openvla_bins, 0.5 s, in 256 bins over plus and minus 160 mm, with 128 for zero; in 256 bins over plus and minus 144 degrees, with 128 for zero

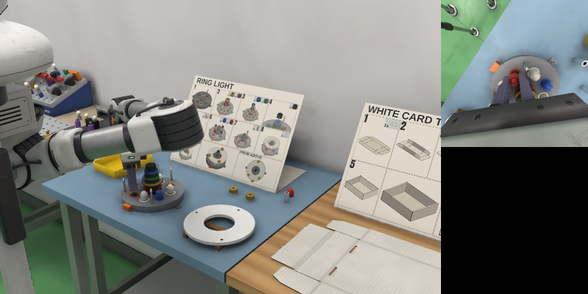R -248 105 1347, 2 92 38, -28 -36 89, 20. Base. Camera 668, -2 -92 -38

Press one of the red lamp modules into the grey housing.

129 135 132 128 128 128 0 128 128 128
